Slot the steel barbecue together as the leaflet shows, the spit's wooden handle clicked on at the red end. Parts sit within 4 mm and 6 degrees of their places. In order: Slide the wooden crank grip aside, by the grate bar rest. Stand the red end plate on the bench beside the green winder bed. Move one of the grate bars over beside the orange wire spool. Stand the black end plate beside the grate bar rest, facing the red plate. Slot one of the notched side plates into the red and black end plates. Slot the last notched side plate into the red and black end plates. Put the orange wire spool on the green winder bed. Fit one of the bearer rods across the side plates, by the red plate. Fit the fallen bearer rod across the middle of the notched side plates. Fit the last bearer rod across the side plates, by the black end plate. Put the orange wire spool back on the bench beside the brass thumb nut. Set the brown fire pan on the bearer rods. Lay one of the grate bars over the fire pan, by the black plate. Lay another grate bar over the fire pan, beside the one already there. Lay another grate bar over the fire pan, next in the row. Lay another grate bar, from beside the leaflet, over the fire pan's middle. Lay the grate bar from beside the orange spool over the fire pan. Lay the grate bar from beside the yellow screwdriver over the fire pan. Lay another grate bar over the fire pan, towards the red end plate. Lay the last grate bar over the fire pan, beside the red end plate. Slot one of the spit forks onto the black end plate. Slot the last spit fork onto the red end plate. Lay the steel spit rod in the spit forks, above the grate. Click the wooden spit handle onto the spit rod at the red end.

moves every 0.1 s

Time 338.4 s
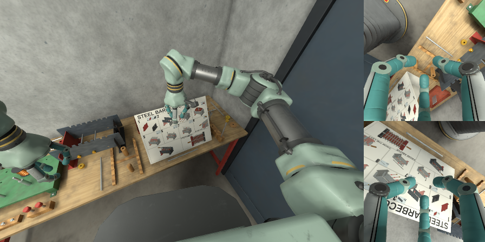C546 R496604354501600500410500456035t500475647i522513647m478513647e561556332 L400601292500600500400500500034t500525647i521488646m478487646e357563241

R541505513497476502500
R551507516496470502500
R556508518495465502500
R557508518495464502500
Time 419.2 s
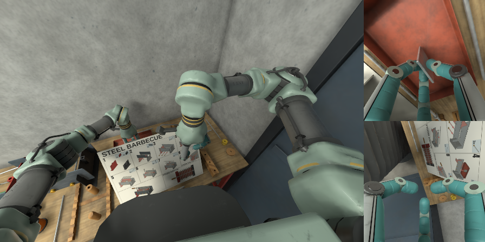C546 R507600309499600500540500592024t500480632i517510633m483510632e573550330 L426664361500600500462500593004t500512647i506495647m492495647e402591296

Lt500470481i471518473m533520471
Lt500462471i463523457m541524455
Lt500464472i463523457
L501496498m538524457
L501492498
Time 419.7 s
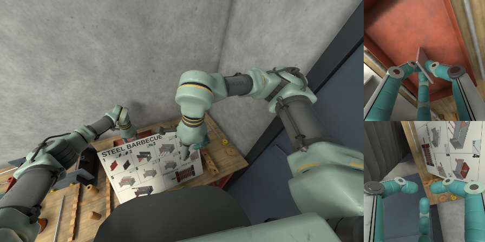C546 R507600308499600500540500592024t500480632i517510633m483510632e573550330 L426664361500600500462500593000t500509646i505496646m495496646e403591295

L501487499
L500477500
L499468499
L493454495e486480500
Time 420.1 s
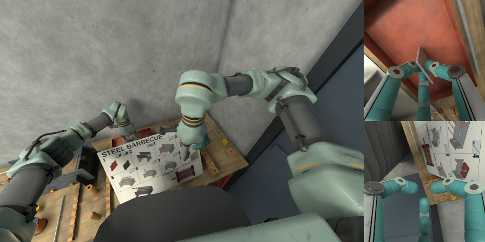C546 R507600308499600500540500592024t500480632i517510633m483510632e573550330 L426658361500600500462500593000t500509646i505496646m495496646e401588295

L487444491
L479437489
L476436487
L474436486
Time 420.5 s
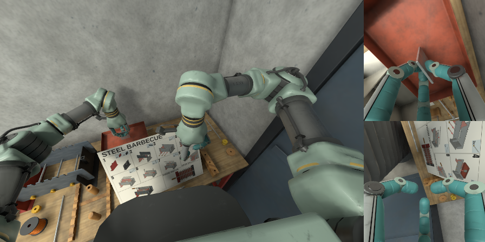C546 R507600308499600500540500592024t500480632i517510633m483510632e573550330 L418637358500600501462499593000t500509646i505496646m495496646e391578293

L472437486
L466443485
L458451485
L448464483
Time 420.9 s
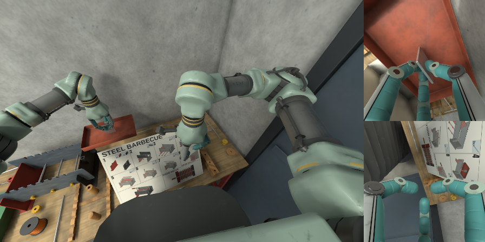C546 R507600308499600500540500592024t500480632i517510633m483510632e573550330 L405619353500600500462500593000t500509646i505496646m495496646e381565287

L443475484
L447484485
L458489489
L476493492
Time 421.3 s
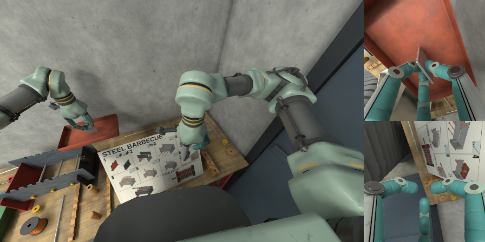C546 R507600309499600500540500592024t500480632i517510633m483510632e574550330 L388614349500600500462500593000t500509646i505496646m495496646e374560279

hold
hold
hold
L502496499
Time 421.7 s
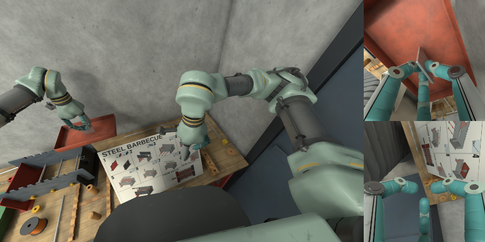C546 R508600309499600500540500592024t500480632i517510633m483510632e574550330 L386614348500600500462500593000t500509646i505496646m495496646e373560278

hold
hold
hold
L502496499
hold
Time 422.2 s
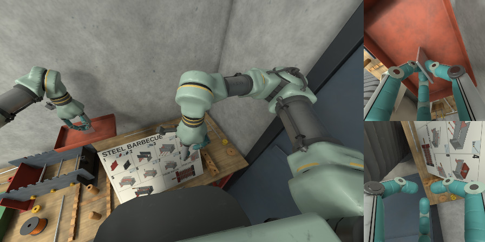C546 R507600309499600500540500592024t500480632i517510633m483510632e574550330 L386614348500600500462500593000t500509646i505496646m495496646e373560278

hold
hold
hold
B500501505
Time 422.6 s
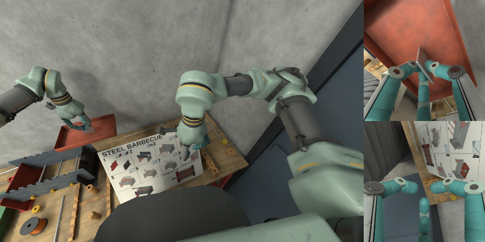C546 R507600309499600500540500592024t500480632i517510633m483510632e574550330 L386614348500600500462500593000t500509646i505496646m495496646e373559278

B501506519
L501496498 B501512537
B502518553
B502520560
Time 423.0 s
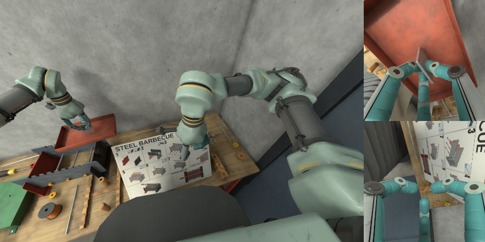C546 R507600308499600500540501592024t500480632i517510633m483510632e575550328 L385613348500600500462500593000t500509646i505496646m495496646e374559281

B502519558
B501515546
B501509528
hold
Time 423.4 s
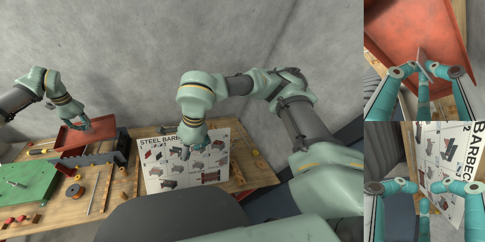C546 R509600309500600500540500592024t500480632i517510633m483510632e578550330 L388614348501600500462500592000t500509646i505496646m495496646e377559279

hold
hold
hold
L495499498500499500500
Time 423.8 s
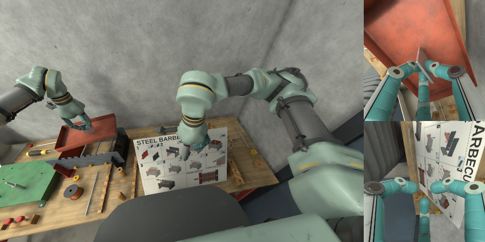C546 R507600309499600500540501592024t500480632i517510633m483510632e573550330 L386613348500600500462500593000t500509646i505496646m495496646e372559278

hold
hold
hold
hold
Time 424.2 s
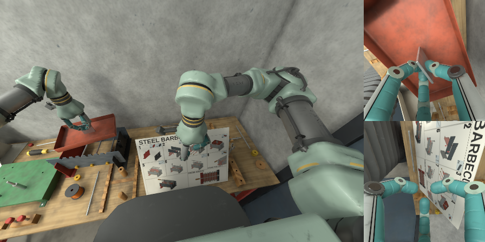C546 R508600309500600500540500592024t500480632i517510633m483510632e574550330 L386614348500600500461500592000t500509646i505496646m495496646e374559278

hold
hold
hold
L490499494500502500500
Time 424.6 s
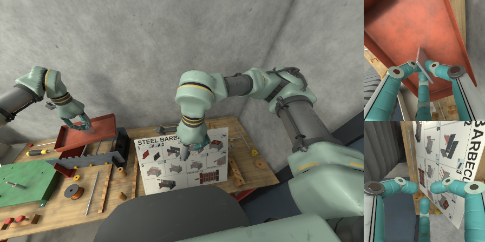C546 R507600308499600500540500592024t500480632i517510633m483510632e573550330 L386614348500600500462500592000t500509646i505496646m495496646e373559278

L478501490500504500500
L463504485500507500500
L454506482501509500500
L448508479501510500500
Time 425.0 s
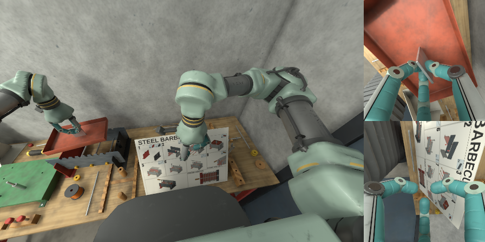C546 R507600308499600500540500592024t500480632i517510633m483510632e574550330 L373617344500600500470500595000t500509646i505496646m495496646e370560273

L446508479501510500500
L446508479500510501500
R502499499 L448508480500510501500
L455506482500509501500
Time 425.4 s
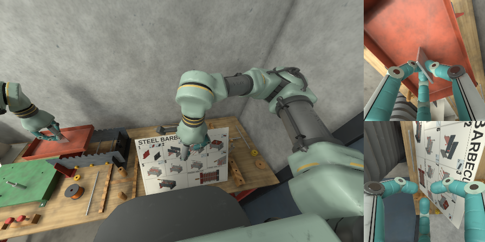C546 R508600309499600500540500592024t500480632i517510633m483510632e574550330 L354621337500600500482500598000t500509646i505496646m495496646e366560267

L465504485500507500500
L480500491500505500500
L492498495
hold
